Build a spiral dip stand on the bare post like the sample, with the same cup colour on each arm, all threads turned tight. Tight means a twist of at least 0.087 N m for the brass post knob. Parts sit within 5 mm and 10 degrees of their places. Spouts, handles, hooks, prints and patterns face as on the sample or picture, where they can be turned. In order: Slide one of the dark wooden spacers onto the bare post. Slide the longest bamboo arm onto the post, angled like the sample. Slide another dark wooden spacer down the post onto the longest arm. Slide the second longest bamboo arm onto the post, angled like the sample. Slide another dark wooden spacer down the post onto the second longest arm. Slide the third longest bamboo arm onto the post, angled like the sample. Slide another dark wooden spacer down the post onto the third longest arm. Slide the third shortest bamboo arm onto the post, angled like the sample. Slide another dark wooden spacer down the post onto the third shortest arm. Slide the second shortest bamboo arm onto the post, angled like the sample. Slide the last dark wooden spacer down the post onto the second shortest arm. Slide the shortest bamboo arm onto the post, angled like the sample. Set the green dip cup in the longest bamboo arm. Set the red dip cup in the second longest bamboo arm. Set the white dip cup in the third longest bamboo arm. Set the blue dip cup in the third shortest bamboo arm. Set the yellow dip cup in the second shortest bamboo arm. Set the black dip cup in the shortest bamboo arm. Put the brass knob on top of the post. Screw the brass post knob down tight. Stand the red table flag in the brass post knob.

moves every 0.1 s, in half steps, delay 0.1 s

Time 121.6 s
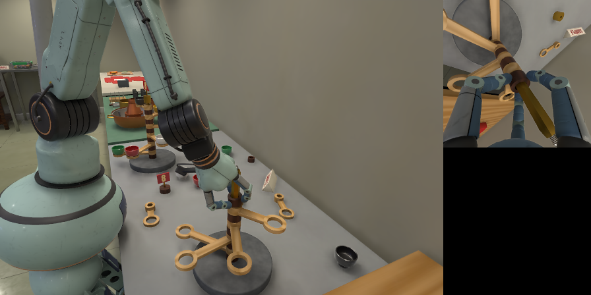C524 R508593385540586531567450555030t500482643i522515647m481515647e445467395

hold
hold
Rt501502501i482489490
Rm513488492
R500502500504500499500t500501500i491495496m506493497
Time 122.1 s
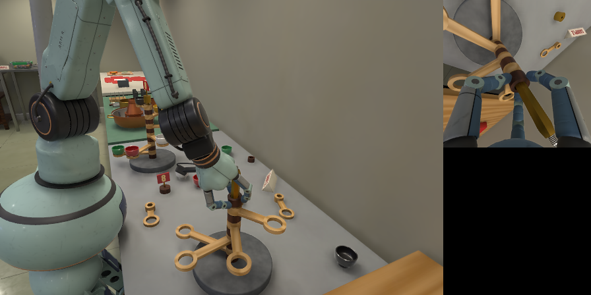C524 R508593384539587530567451556030t500481643i521514647m481515647e445467395

R501506501506500497500t500500499i501500500m499500500
R503506500506500497500t500497500i502501500m498501500
R503504503t500495501i504501500m496501500
R496494498t500487503i507503499m490503499
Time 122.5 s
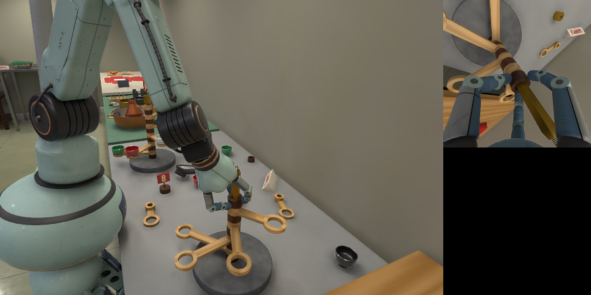C524 R508593384540586531567449555033t500481642i523516647m479516647e446467394

R485482490t500484503m491502499
R471470478t500490503i504501500
R456458470501504501500m498500500
R447460481503512509500m499499500
